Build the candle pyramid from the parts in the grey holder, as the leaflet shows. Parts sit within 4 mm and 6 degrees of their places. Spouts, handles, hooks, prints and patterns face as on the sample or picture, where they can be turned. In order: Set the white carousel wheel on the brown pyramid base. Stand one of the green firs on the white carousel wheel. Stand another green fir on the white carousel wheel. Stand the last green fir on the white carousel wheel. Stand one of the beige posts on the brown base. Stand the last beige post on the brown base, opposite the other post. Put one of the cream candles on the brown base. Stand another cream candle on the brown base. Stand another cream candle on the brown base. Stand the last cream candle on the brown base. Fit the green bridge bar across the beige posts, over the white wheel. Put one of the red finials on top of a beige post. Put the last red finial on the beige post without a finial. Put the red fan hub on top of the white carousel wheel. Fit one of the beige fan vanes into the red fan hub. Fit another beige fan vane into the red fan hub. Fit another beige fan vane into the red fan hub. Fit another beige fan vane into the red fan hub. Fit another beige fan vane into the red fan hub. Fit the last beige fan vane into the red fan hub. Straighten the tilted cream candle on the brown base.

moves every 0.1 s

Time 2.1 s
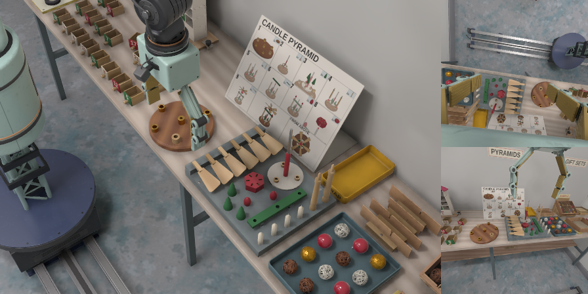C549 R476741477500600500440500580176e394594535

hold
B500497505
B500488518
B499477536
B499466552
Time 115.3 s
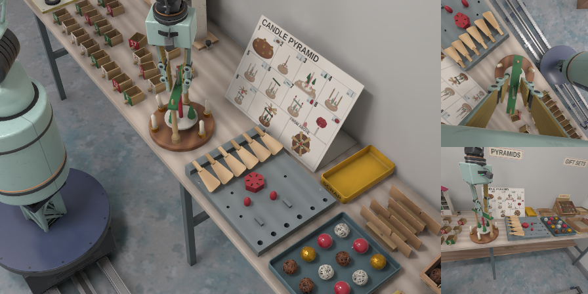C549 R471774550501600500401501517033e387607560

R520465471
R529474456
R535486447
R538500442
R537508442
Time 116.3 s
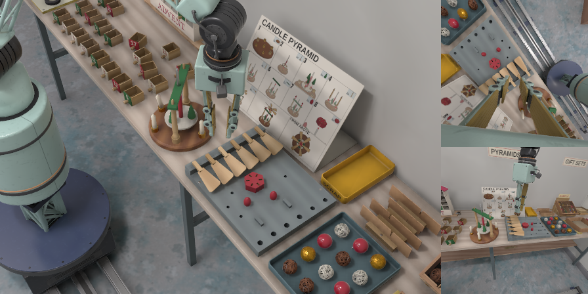C549 R503771502498600502401498516032e415623534

R533538449
R530544453
R527548459498499497500
R520550469
R513547479
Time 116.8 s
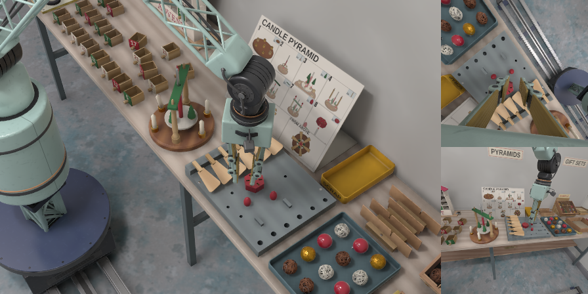C549 R519795478498600502401498515032e434641518

R506535489
R502521496
R500509499
hold
hold
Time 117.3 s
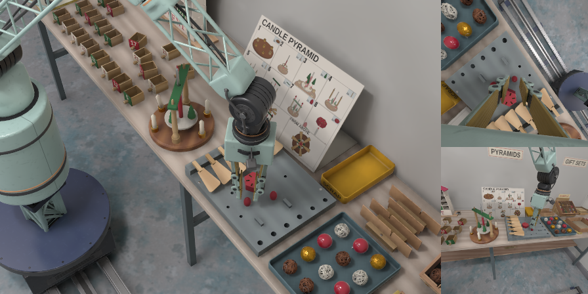C549 R520805475500600501401500515032e438646515

hold
R500511501
R500521501
R500524500
R500516499
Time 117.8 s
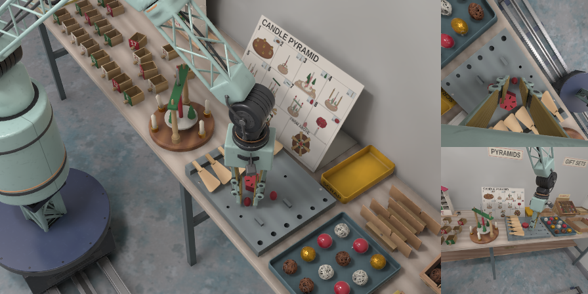C549 R521812475500600500401500515032e441649514

R500508500
R500503500
hold
hold
R500500500500500500468
hold
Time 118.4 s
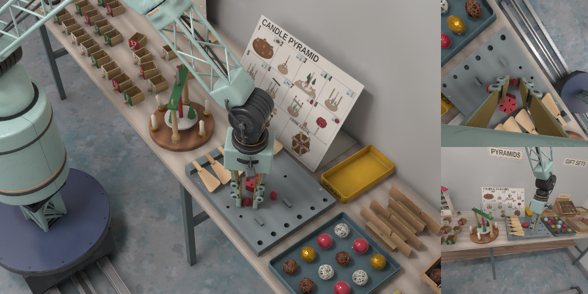C549 R520814475500600500401500515032e442650513

hold
hold
hold
hold
hold
hold
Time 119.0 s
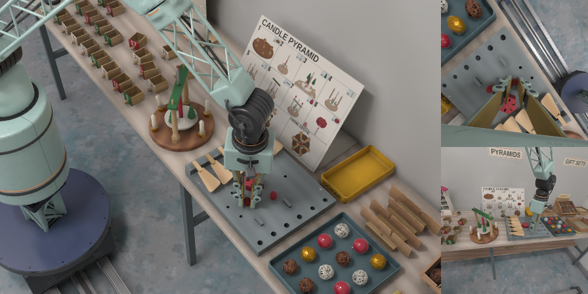C549 R520814475500600500401500515018e442650513

R500489500
R499476502
R496460509
R492452517
R488447527
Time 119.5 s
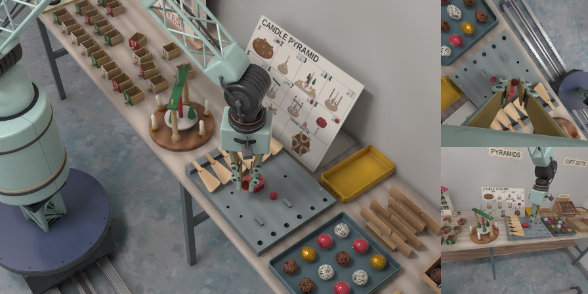C549 R518796480502600500401502515018e434641518

R484449537
R480455545
R477459549
R477464552
R476468554
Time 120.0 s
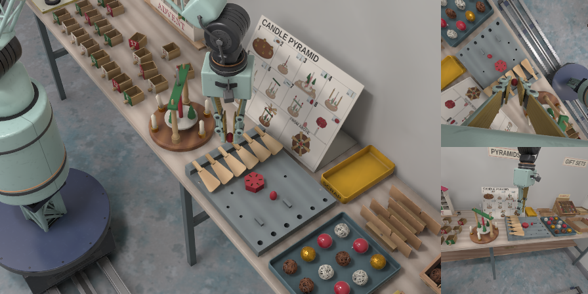C549 R507774504502600498401502515018e416623536

R475472555
R474474557
R474478559
R474480559
R473484560
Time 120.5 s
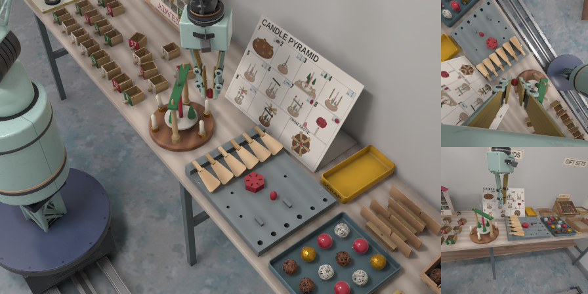C549 R494762533502600498401502515018e398611552

R472486561
R472491561502500502500
R473495561
R473503561
R474511557
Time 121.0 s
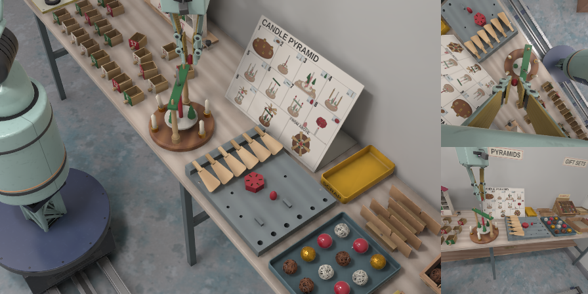C549 R479759564501600497401502515018e384605565

R480520543
R488525527
R495523512
R498516504
R500508500
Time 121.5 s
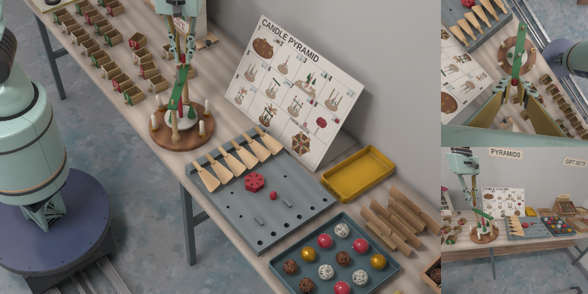C549 R475769574500600500401500515018e386606569

R500504500
R500502500
hold
hold
R500501500
R500502500
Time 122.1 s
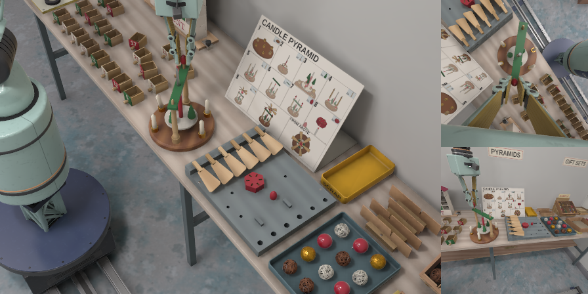C549 R475770574500600500401500515018e387607569

R500503500
R500503500
R500504500
R500504500
R500506499
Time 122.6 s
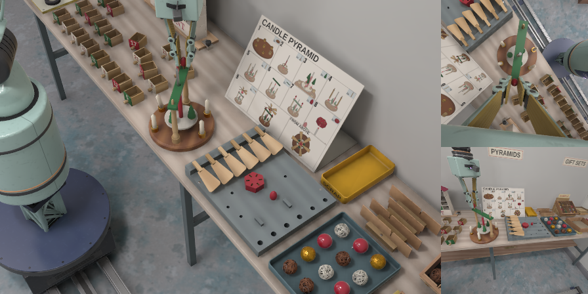C549 R475772574500600500401500515018e388607569

R500507499
R500509499
R500511500
R500512500
R500511500
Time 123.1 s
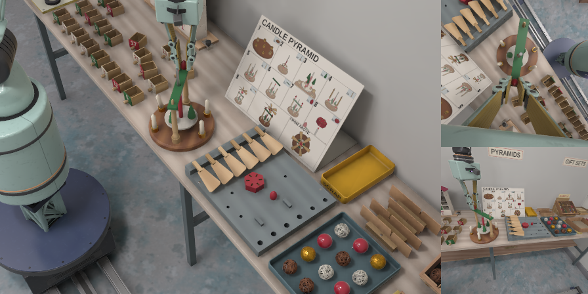C549 R475775574500600500401500515018e391608569

R500509500
hold
R499503500
R499499500
R499498500
hold
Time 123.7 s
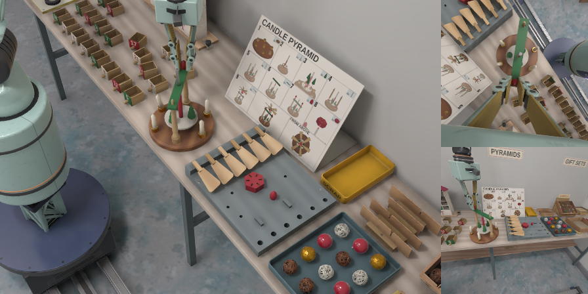C549 R475775574500600500401500515018e390608569

hold
R500500500
hold
hold
hold
R500500500500500500510
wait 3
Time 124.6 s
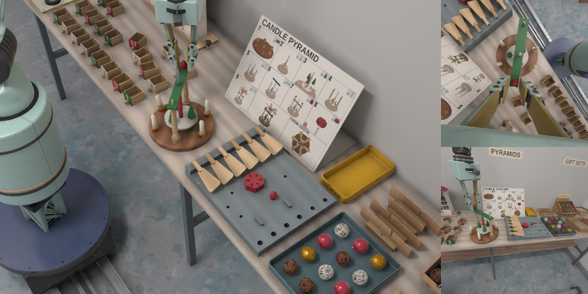C549 R475775574500600500401500515029e391608569

hold
hold
R501488499500500500503
R502474497
R506460490500502500500
R513455482500505500500
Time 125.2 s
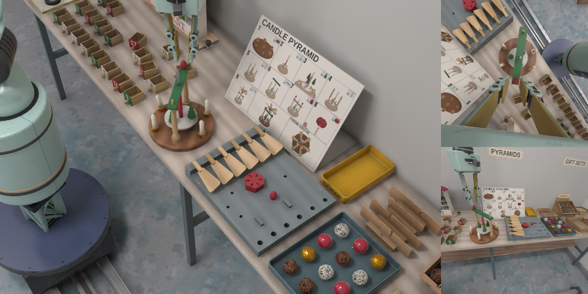C549 R476766572501600500401501516032e385606568

R522459469500510500500
R528469458500516501500
R534484450500520501500
R535493447499523501500
R536503447499524500500
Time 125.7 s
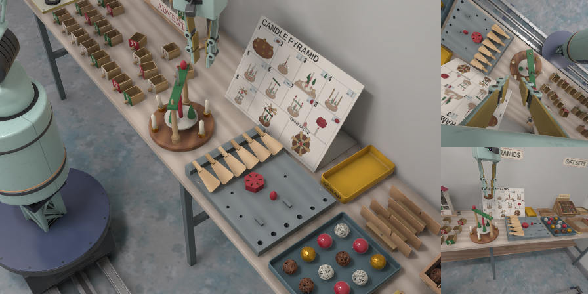C549 R492752548499600502412499548032e389607560

R536509447498524499500
R536514446498524499500
R535517448498524499500
R535521448498524499500
R534524449498524499500
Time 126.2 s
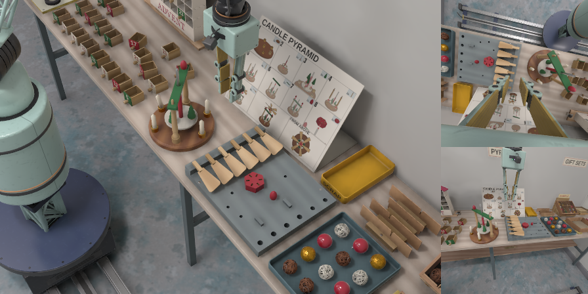C549 R510759522499600502440498580032e409617548

R534527450497524499500
R533530451497523499500
R532532453498523498500
R531535453498524498500
R529538456498523498500
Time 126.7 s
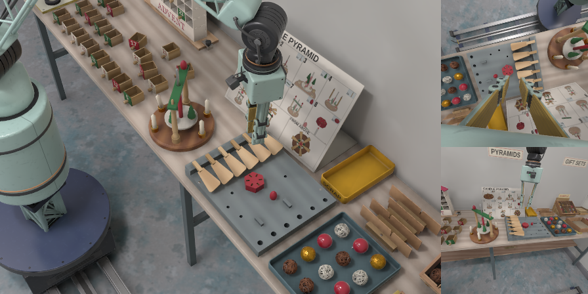C549 R527775498498600502479498598032e429632533

R528542458498520498500
R525547461498515498500
R523549466498509498500
R517548475498505498500
R510542484
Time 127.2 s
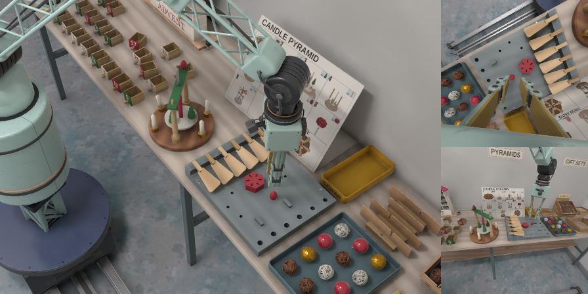C549 R538798481498600502498498600032e446651520

R504530492
R502519498
R500508500
hold
hold
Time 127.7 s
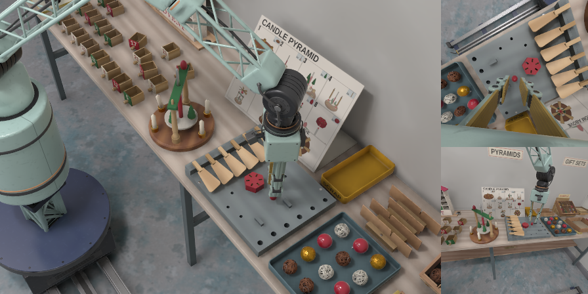C549 R539805480500600500498500600032e449655518

hold
R500511500
R500521500
R500524500
R500517500
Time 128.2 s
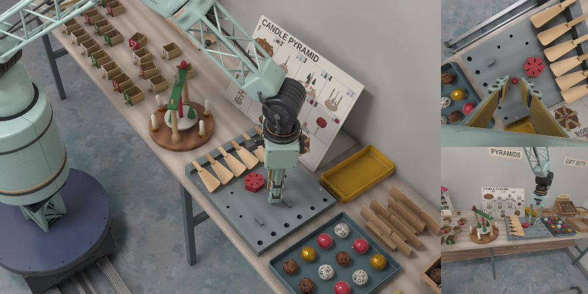C549 R539812480500600500498500600032e451658517

R500507500
R500503500
hold
hold
R500500500500500500468
hold
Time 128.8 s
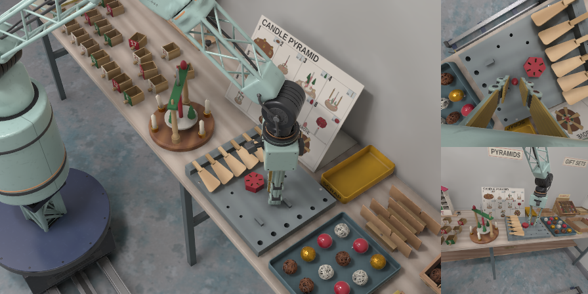C549 R539813480500600500498500600030e452658517

hold
hold
hold
hold
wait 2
R500490500
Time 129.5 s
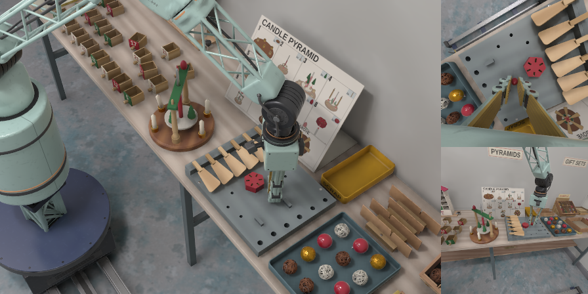C549 R539813480500600500498500600018e452658517

R499478501
R494462505
R489453509
R480448516
R472449522
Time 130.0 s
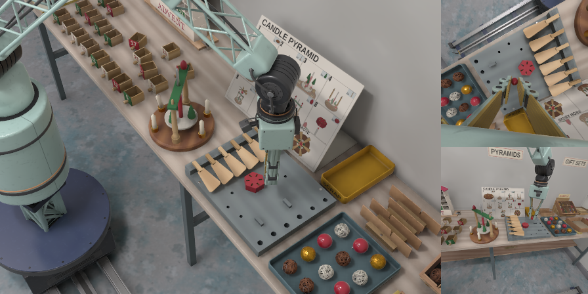C549 R535794484502600500498501600018e441646522

R465455527
R462459530
R459465533
R457468535
R454473537
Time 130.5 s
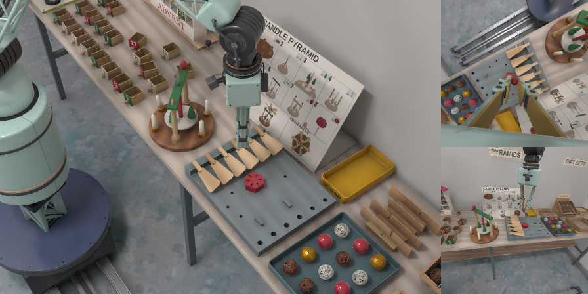C549 R515774499503600499498501600018e419625535

R453476537
R453479538
R452482539
R451486539
R450490540
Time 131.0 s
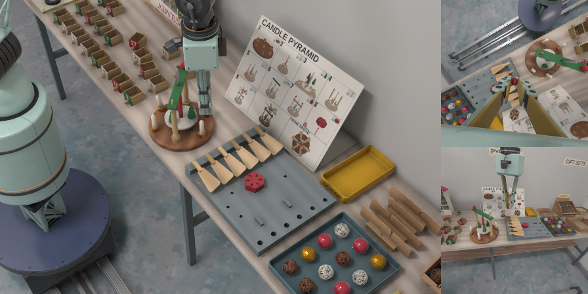C549 R490763519502600499498501600018e395611548

R451496539
R454502537
R465510528
R478515518
R490516508
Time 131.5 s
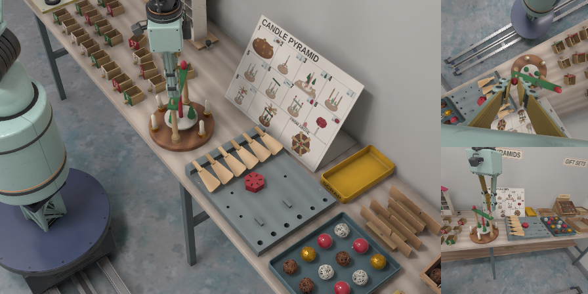C549 R469765535502600499498501600018e380605556

R497512502
R500507500
R500504500
R500502500
hold
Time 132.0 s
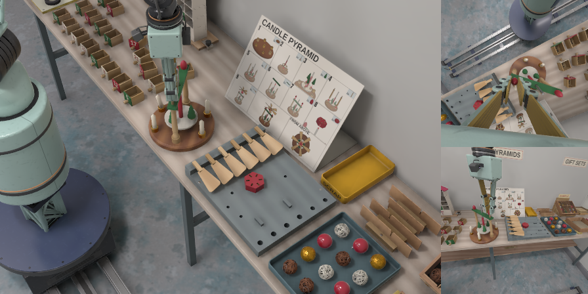C549 R469769535500600500498500600018e383606555

hold
hold
R500501500
R499502500
R499503500
R500503500
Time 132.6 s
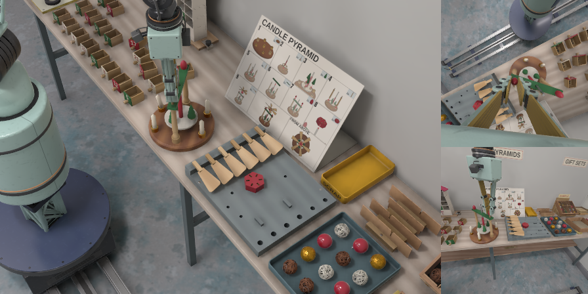C549 R468770535500600500498500600018e383606555

R500504500
R500504500
R500506500
R500507500
R500509500
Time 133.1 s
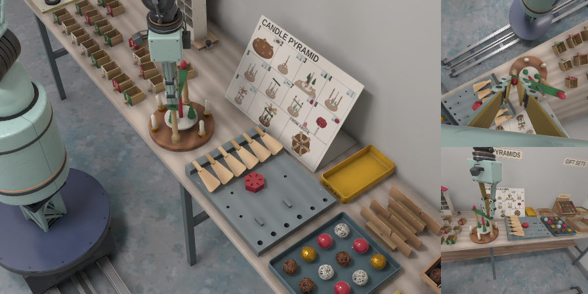C549 R469772535500600500498500600018e385606554

R500511500
R500512500
R500511500
R499509500
hold
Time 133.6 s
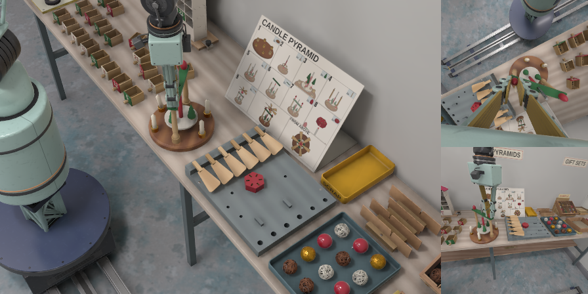C549 R468775535500600500498500600018e387607554

R499503500
R500499500
R500498500
hold
hold
R500500500
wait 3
R500500500500500500511
hold
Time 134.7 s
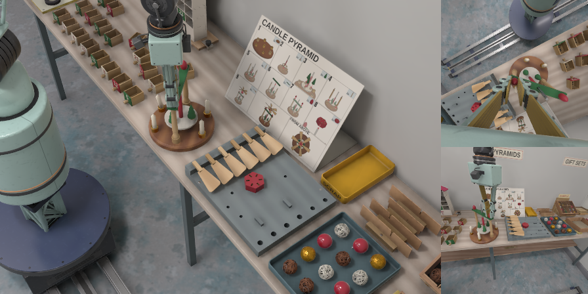C549 R468775535500600500498500600020e387607554

hold
hold
hold
hold
R501488500500500500529
R503475498
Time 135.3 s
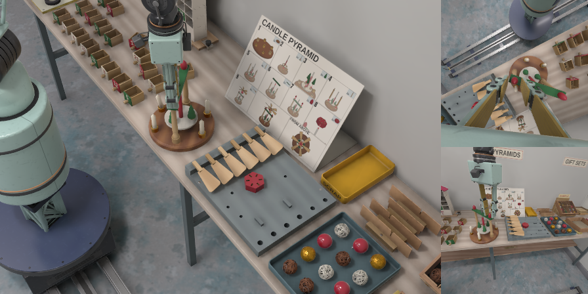C549 R469772535500600500498500600045e386607554

R511465491500501500500
R522465483500503500500
R535474473500506501500
R543486466500508501500
R550502462500510500500
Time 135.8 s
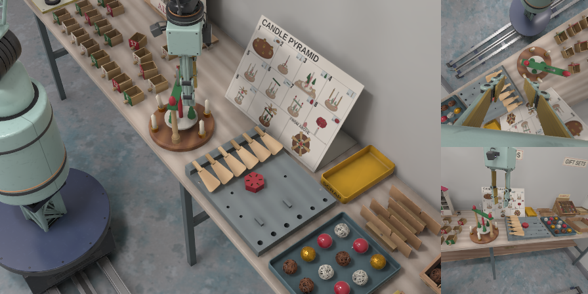C549 R482759525500600500505500600058e388608551

R549510462500511500500
R549519462499511499500
R547525463498511499500
R544531465498511498500
R543536467498511498500
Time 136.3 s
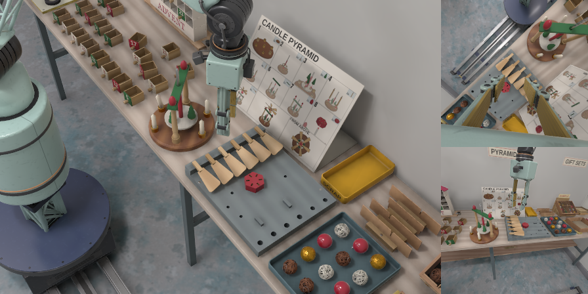C549 R508770505498600501527499596058e413621539

R539542469499510498500
R536547473499510498500
R530552477498509497500
R524555481498507497500
R515552487
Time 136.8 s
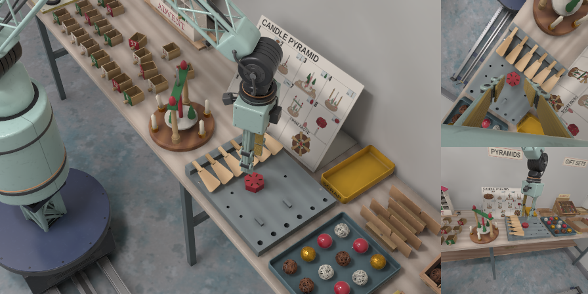C549 R524792494498600501540500592058e436639527

R509544492499502498500
R504530497
R501518499
R499508500
hold
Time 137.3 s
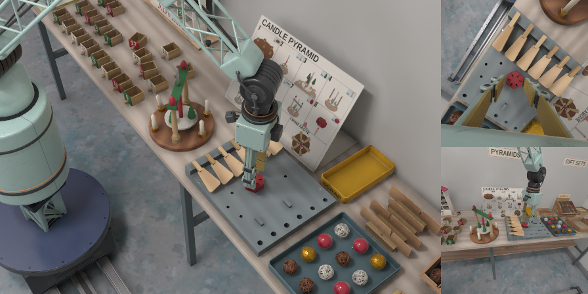C549 R526806492499600501542500591058e442646524

hold
hold
R500509501
R500516500
R501518500
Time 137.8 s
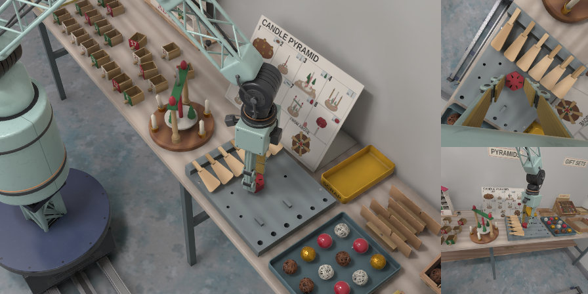C549 R526810492500600500542500591058e443647524

R500512500
R500507500
R500503500
hold
hold
R500500500500500500460
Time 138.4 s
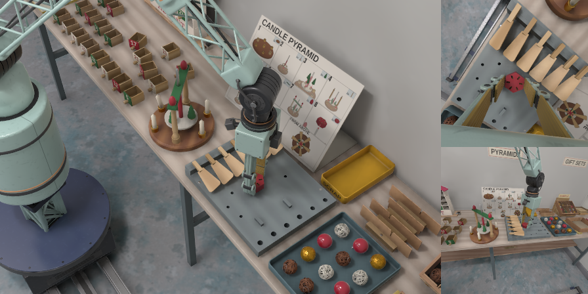C549 R526813492500600500542500591058e445649523

R500500500500500500460
R500500500500500500460
R500500500500500500490
R500500500500500500490
R500500500500500500490
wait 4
R500490500
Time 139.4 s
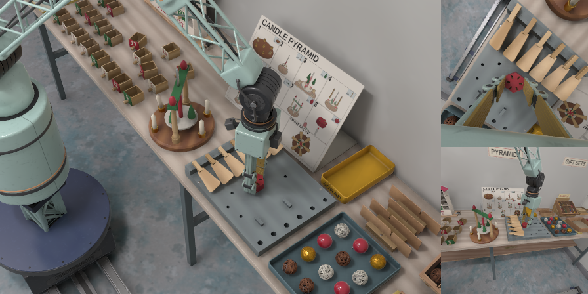C549 R526813492500600500542500591051e445649523

R499478501
R496462504500499500500
R493452508
R487445515500497500500
R482445521500496501500
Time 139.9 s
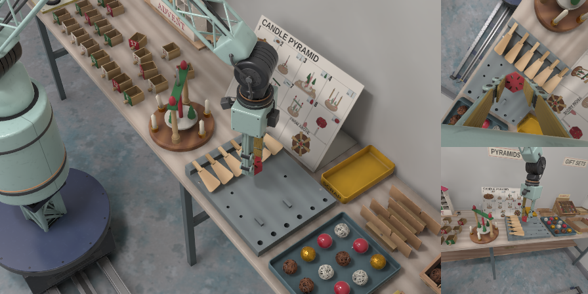C549 R523793495501600500540500592051e434637528

R476448528500495501500
R473451532501494502500
R469456536501494502500
R467461538501494502500
R465465541501494502500
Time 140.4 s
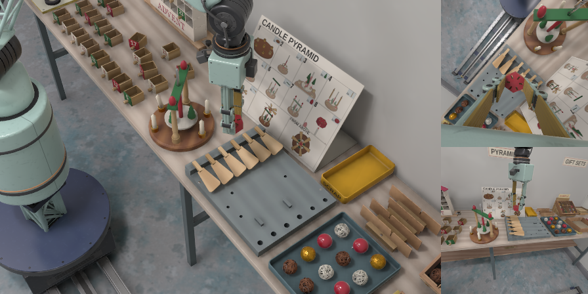C549 R509769512502600499531501595051e412620542

R464468543501495502500
R462472544502495503500
R461475545502494503500
R461479546502494502500
R460482547502495502500
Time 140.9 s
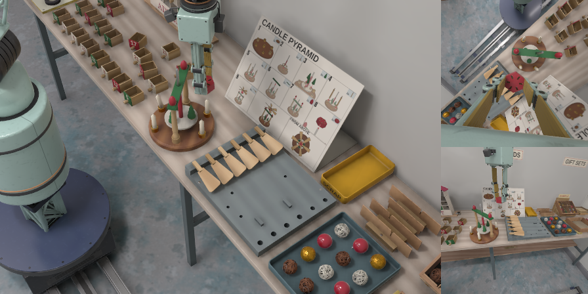C549 R489755534502600499521501598051e389608555

R460488547502496502500
R462495545
R471506534
R481513522
R492515510
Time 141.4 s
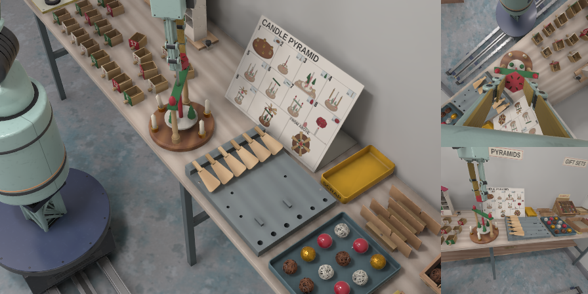C549 R472754554501600499517501598051e374603563

R497511503
R500507500
R500504500
hold
hold
